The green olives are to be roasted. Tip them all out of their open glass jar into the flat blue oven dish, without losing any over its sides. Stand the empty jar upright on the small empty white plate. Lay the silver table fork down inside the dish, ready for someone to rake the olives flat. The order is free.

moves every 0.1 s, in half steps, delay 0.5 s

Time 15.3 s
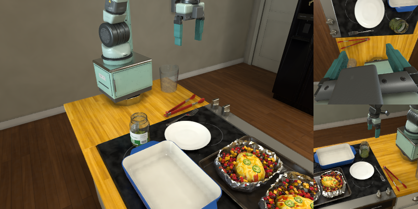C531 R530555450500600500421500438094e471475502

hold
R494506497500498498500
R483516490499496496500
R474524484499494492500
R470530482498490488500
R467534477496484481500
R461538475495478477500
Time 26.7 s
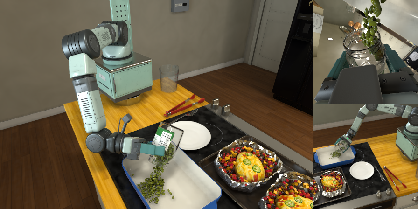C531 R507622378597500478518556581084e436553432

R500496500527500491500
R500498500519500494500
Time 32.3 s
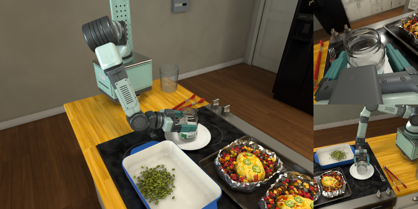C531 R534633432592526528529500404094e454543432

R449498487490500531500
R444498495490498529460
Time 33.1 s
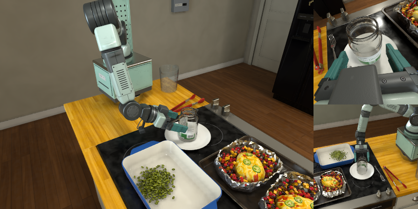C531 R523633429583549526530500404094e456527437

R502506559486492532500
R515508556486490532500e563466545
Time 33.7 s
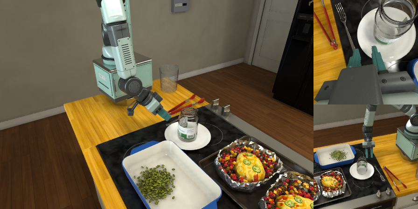C531 R510633444557579521539496408030e463508449

R536518535488490531500e619502590
R536518531486492530500e627512609
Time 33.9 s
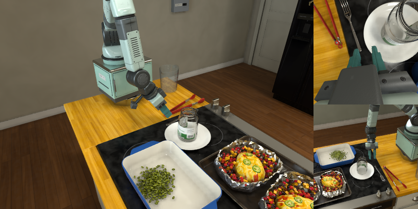C531 R511634450547587518543496410030e469505453

R537522527486494526500
R535528525489494523500
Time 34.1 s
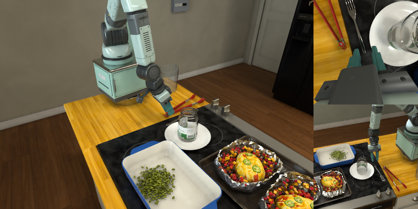C531 R515636456532594513547496412030e483502462

R528530518492494517500
R515526510
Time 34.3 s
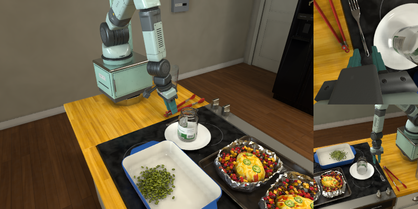C531 R518637459524597510549497413030e489501466

R507516505
R502506502
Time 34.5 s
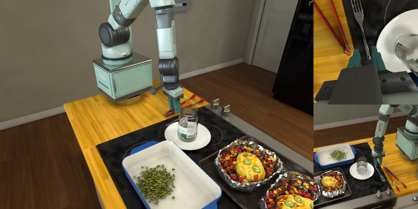C531 R523640463510599504553499415030e508504483

hold
R500500500
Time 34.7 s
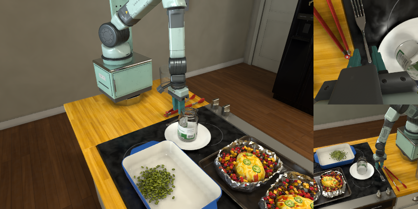C531 R526642465503600502554500416030e514507489

hold
hold
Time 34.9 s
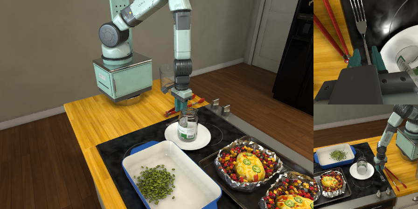C531 R528646467500600500555500417030e518510493

R500508500500500500487
R500516500
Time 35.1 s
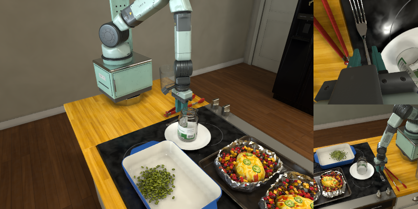C531 R528646467500600500555500417030e518511493

R502526500
R502532502
R500530500
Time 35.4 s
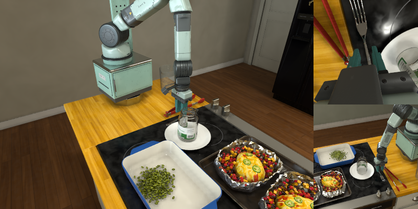C531 R528646467500600500555500417030e518510492

R500520500
R500508500
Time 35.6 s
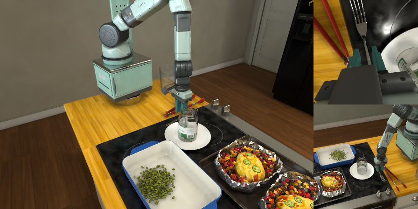C531 R528647467500600500555500417026e519512491

hold
hold
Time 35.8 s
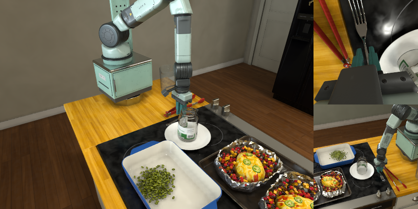C531 R528649467500600500555500417017e519513490

R500500500500500500483
hold
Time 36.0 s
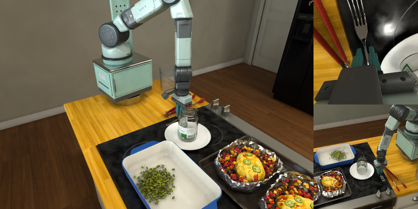C531 R528653467500600500555500417017e520516487

hold
hold
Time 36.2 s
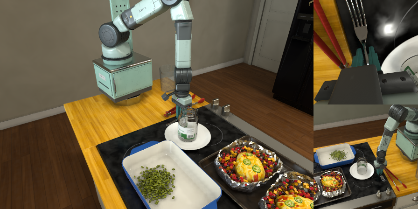C531 R528654467500600500555500417017e520516486

R500498500
R500488500
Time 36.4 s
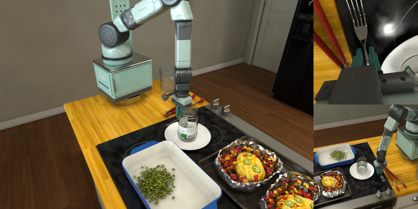C531 R528654467500600500555500417015e520516486

R500472500
R500448500e494462544
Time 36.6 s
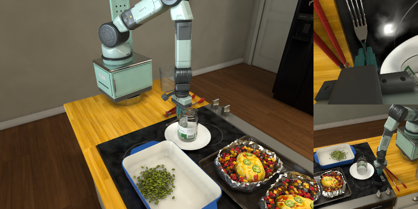C531 R528654467500600500555500417007e520516486

R500432500
R500440500
R500462500
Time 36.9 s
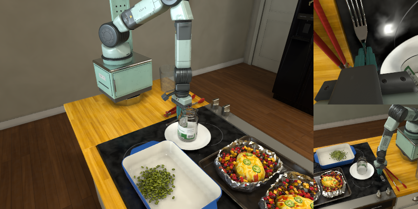C531 R528654467500600500555500417007e520516486

R500482500
R500494500
